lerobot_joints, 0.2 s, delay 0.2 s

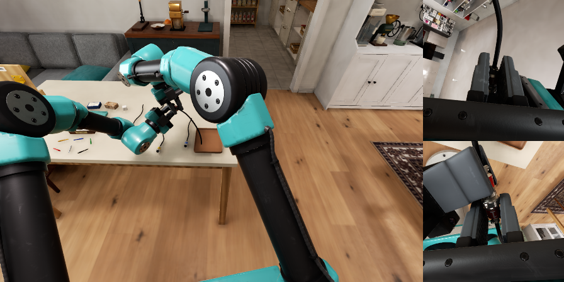R joints -32 52 69 -28 88 20, 667 14 271, -10 -32 -94, 38 -89 26, 18. L joints 1 47 98 122 69 -43, 704 32 247, 62 -74 26, 24 49 84, 14. Camera 50 -14 703, 69 -12 -71, -17 -99 0
{"right_j1.pos": -32.4, "right_j2.pos": 52.2, "right_j3.pos": 68.9, "right_j4.pos": -28.2, "right_j5.pos": 87.8, "right_j6.pos": 20.3, "right_grip.pos": 20, "left_j1.pos": 0.5, "left_j2.pos": 46.8, "left_j3.pos": 98.0, "left_j4.pos": 122.0, "left_j5.pos": 68.9, "left_j6.pos": -43.5, "left_grip.pos": 14}

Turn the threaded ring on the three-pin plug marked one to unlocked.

{"right_j1.pos": -28.9, "right_j2.pos": 51.0, "right_j3.pos": 65.3, "right_j4.pos": -12.7, "right_j5.pos": 86.2, "right_j6.pos": 18.5, "right_grip.pos": 31, "left_j1.pos": 0.5, "left_j2.pos": 46.7, "left_j3.pos": 98.0, "left_j4.pos": 122.2, "left_j5.pos": 68.8, "left_j6.pos": -43.3, "left_grip.pos": 0}
